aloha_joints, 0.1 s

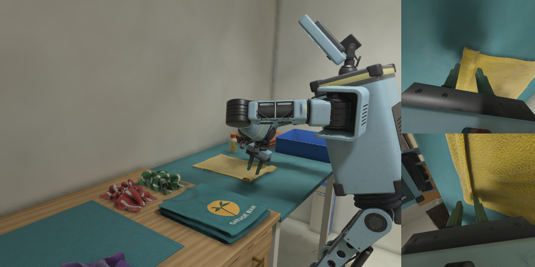R joints 89 6 -93 40 -73 109 -53, 458 -107 842, -71 -1 -70, 70 0 -71, 26. L joints 107 28 -115 116 61 -69 8, 423 103 857, 25 0 -97, 97 1 25, 37. Torso joints 466. Base. Camera -260 1378 1381, 60 -76 -24, -78 -63 2
[1.861, 0.491, -2.003, 2.028, 1.059, -1.208, 0.133, 0.34, 1.550, 0.098, -1.619, 0.700, -1.277, 1.907, -0.926, 0.23, 0.466, 0.000, 0.000, 0.000]

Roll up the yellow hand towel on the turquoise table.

[1.857, 0.490, -2.005, 2.024, 1.057, -1.206, 0.132, 0.34, 1.593, 0.186, -1.645, 0.909, -1.278, 1.795, -0.826, 0.25, 0.467, 0.000, 0.000, 0.000]
